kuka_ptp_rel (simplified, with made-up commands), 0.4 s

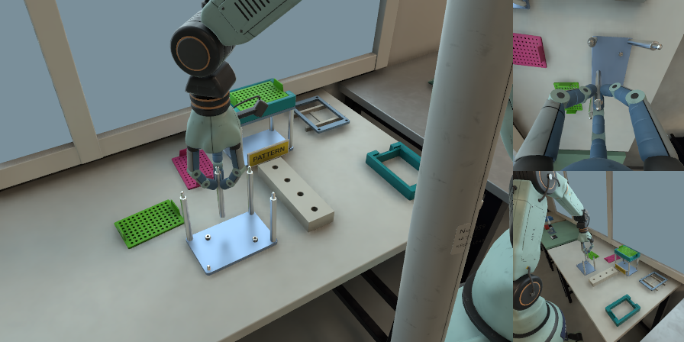R joints -51 21 106 -9 49 -112, 292 362 135, 1 0 -100, -98 20 -1, 6, tips 0 -11 146, 10 6 146, -9 5 146. Torso joints 272. Base. Camera -291 432 634, 75 -18 -64, -25 -97 -2

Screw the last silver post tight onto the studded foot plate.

PTP_REL {A1 -7.49, A2 -0.01, A3 2.80, A4 -0.87, A5 -2.03, A6 -37.39}
GRIP(0.0)
